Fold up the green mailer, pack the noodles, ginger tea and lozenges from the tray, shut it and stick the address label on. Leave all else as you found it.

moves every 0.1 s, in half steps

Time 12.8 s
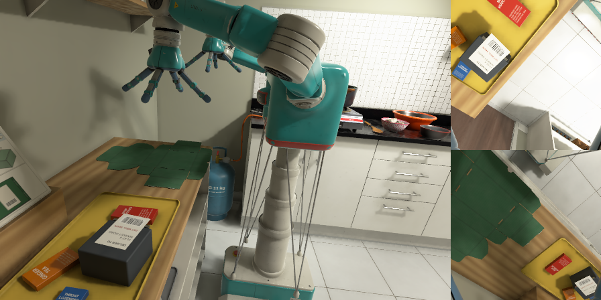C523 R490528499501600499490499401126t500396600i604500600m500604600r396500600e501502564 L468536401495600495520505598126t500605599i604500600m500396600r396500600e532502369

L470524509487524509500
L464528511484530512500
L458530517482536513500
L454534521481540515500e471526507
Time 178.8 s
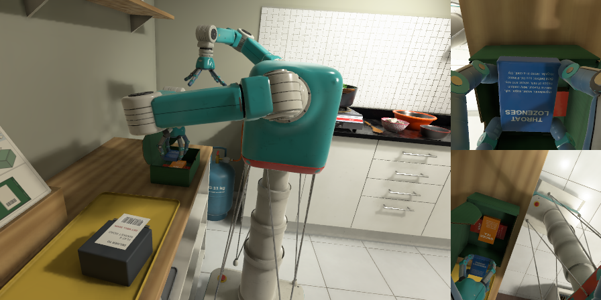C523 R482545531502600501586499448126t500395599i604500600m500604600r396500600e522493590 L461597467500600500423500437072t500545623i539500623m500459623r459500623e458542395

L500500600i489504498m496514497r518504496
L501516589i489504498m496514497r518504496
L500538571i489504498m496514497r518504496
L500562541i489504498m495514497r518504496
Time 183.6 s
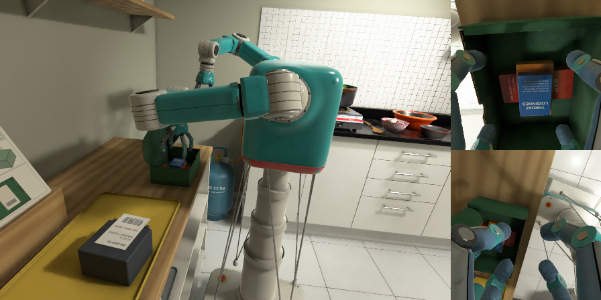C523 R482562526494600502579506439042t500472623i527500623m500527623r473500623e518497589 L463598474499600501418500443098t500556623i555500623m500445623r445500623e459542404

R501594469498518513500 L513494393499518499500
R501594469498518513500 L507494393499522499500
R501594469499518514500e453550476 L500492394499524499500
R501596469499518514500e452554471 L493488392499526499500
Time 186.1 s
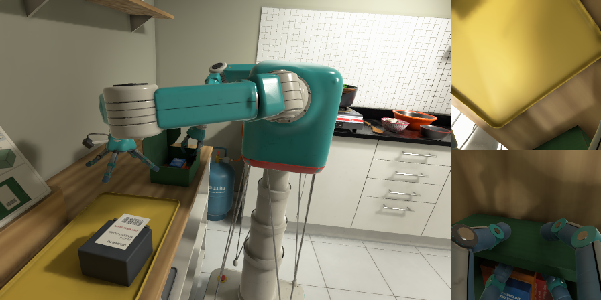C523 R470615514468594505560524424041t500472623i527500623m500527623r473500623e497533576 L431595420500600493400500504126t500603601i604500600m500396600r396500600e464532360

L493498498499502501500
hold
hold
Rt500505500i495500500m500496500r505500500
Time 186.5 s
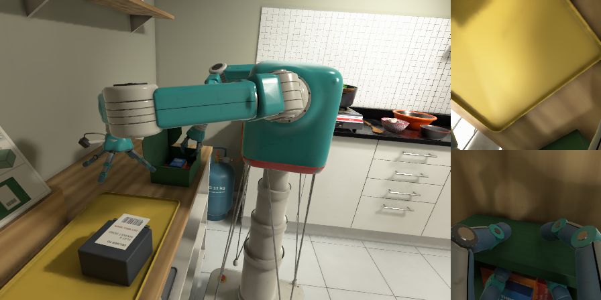C523 R469616514468595505560524424041t500472623i527500623m500527623r473500623e497534576 L429595419499600491400500506126t500603601i604500600m500396600r396500600e464532361

Rt500513500i488500500m500488500r512500500
Rt500513500i487500500m500488500r513500500
Rt500513500i487500500m500487500r513500500
Rt500504498i495500498m500495498r505500498
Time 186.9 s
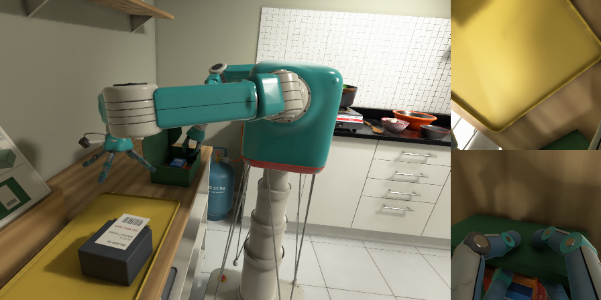C523 R470616514468594505560525424020t500484624i517500624m500518624r483500624e497534576 L429595419499600491400500506126t500603601i604500600m500396600r396500600e464532361

Rt500510493i486500491m500486491r514500491
Rt500516488i478500483m500477483r523500483
Rt500516489i477500484m500477484r523500483
Rt500515491i479500486m500478486r522500485 L503496506
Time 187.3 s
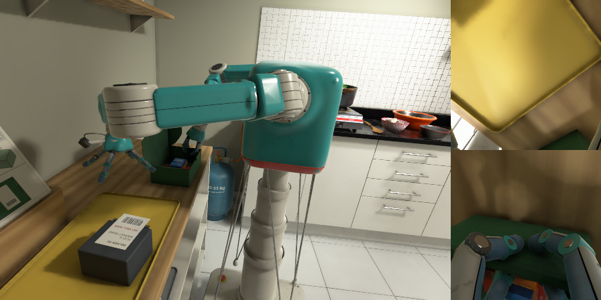C523 R469616514468594505560524424011t500488621i512500621m500513621r488500621e497534575 L429595419499600491400500506126t500603601i604500600m500396600r396500600e464532361

L510496529
L524496549
L545496534
L565494511
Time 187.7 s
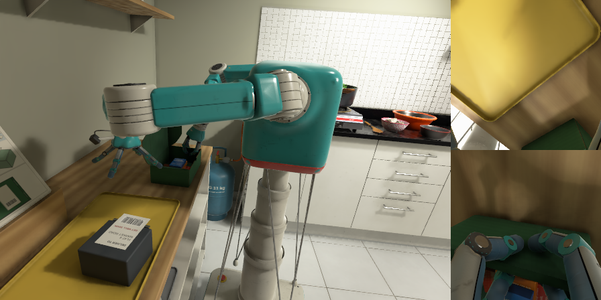C523 R469616514468595505560524424011t500488621i512500621m500513621r488500621e497534575 L432595426499600491400500506126t500603601i604500600m500396600r396500600e462533364

L574494497
Rt500516491i477500485m500477485r523500484 L573494503500498500500
Rt500518488i474500481m500475481r526500480 L566496521500492500500r498500497
Rt500520486i470500476m500473479r529500477 L558498539500486500500
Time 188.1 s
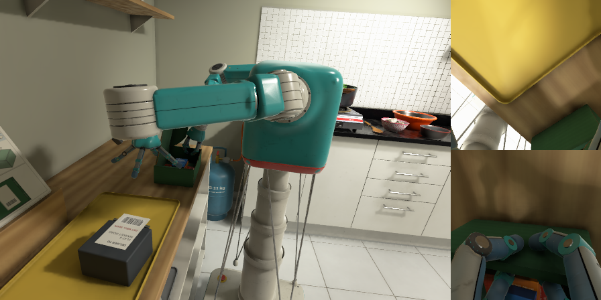C523 R470616514468595505561525424010t500488621i513500622m500512621r488500621e497534576 L449595428499600491400499502126t500603601i604500600m500396600r397500602e464533362

Rt500521484i469500474m500472477r530500475 L546498556500484500500r496500495
R499496499499502501500t500521485i469500475 L530498568500482500500
R500496497 L513498576500480500500r492500490e479506571
L497498576500480500500r492500490
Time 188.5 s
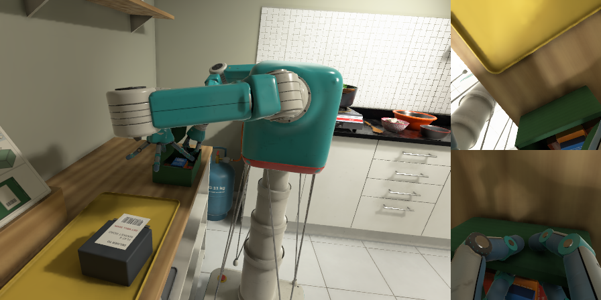C523 R470617514467594505560525424010t500488621i513500622m500512621r488500621e498534576 L456595439500600491401499489126t500603601i604500600m500396600r399500603e460535373

L476498568500482500500r493500490
L461500558500486500500r494500491
L453500538503490500500r494500491
L460498518
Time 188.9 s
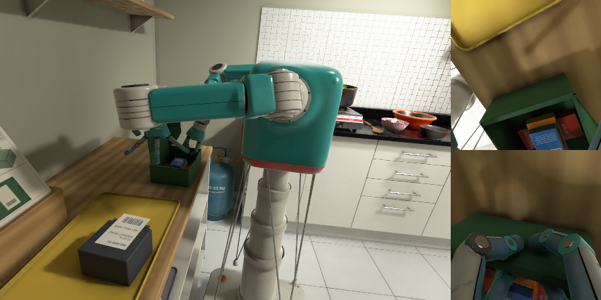C523 R469616514467594505559524423010t500488621i513500622m500512621r489500621e498534576 L448595453502600492403500476126t500603601i604500600m500396600r395500599e458536386

Ri469499474m500471477r529499476 L505496493501502501500
L549494471499506501500
L556494443499514501500
L536494424500522500500
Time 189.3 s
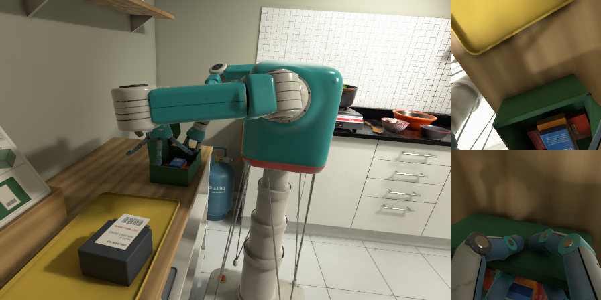C523 R470616514467594504559524423010t500488621i513500622m500512621r489500621e498534576 L454595447501600491402499481126t500603601i604500600m500396600r395500599e458536379

L511496408501528499500
L494496408500528497500r497500496
L495498439499518499500r499500498
Lr499500499
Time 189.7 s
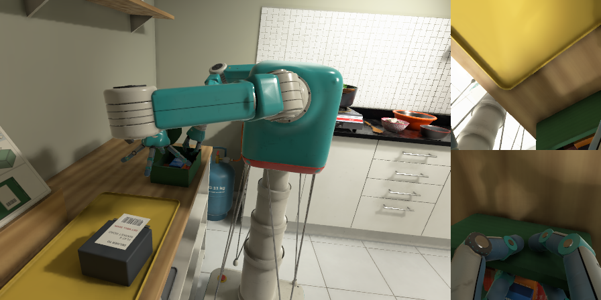C523 R470616514467594504560524424010t500488621i513500622m500512621r489500621e498534576 L454595430500600492400500499126t500603601i604500600m500396600r395500600e463533363

hold
L501496501
L501496499
Rt500520486i470499476m501472479r528499478
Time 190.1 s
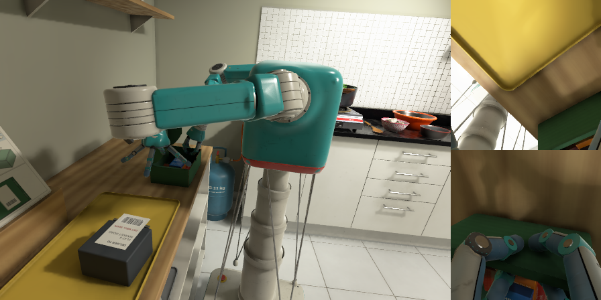C523 R470616514467594504560524424010t500488621i513500622m500512621r489500621e498534576 L454595430500600491400500500126t500603601i604500600m500396600r396500600e463533363

Rt500510494i484499490m500485491r515499491 L495504494500504500500
Rt500499500i500500501m500500501r500500501 L484514485503508500500
R501478499t500498500i502500500m500502500r498500500 L475520479503510500500
R501446499t500498500i503500500m500503500r498500500e500460506 L474520478503510500500
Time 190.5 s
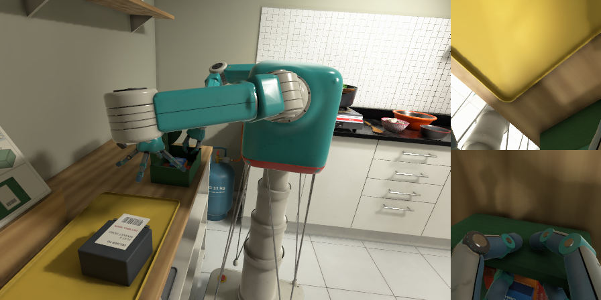C523 R470613514467594504560524424015t500485622i515500622m500514622r486500622e498533576 L450598427500600493400500506126t500603601i604500600m500396600r396500600e464534361

R494428503t500497500i504500499m500503499r497500499e501448504 L472520482503510500500
R484428506t500492500i509500500m500508500r491500500e505448509 L469520487503510500500
R473446503t500491501i510500501m500509501r489500500 L468518497503508500500
R463468496r492500501 L467516506501506501500
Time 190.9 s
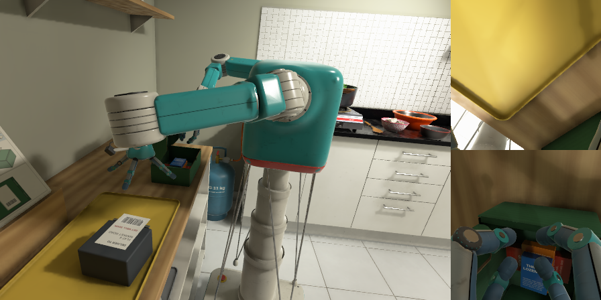C523 R465601515467594505560525424031t500477622i523500622m500522622r477500622e498522577 L443603425499600495401500512126t500603601i604500600m500396600r396500600e465536359

R468486483i504500501 L467516511500504500500
R483492470t500498501m500502501 L467514514500502500500
R517476468m500502501 L468512519501502501500
R553450478e499466496 L468510519501504501500
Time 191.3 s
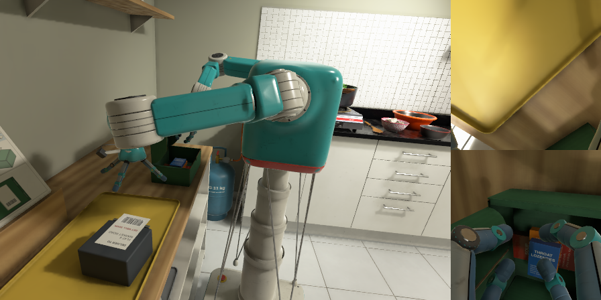C523 R464596509467594505560524424037t500474623i526500623m500525623r475500623e495521573 L435606429499600495401500515126t500603601i604500600m500396600r396500600e463538365

R553450489e504468502 L478506512
R527476497e503486500
L499498501
hold
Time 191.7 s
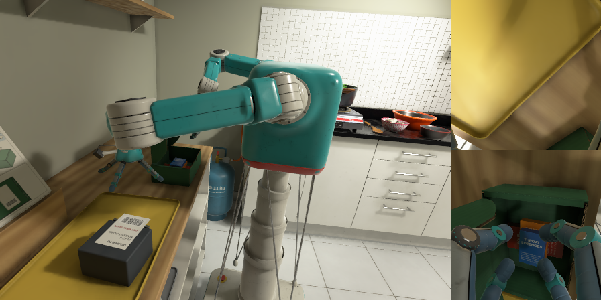C523 R469592508467594505560525424037t500474623i526500623m500525623r475500623e496517573 L433607430499600495401500516126t500603601i604500600m500396600r396500600e462540367

hold
hold
hold
R503456494500500494500t500494500i506500500m500507500r493500501e501468499 L494508514500502500500
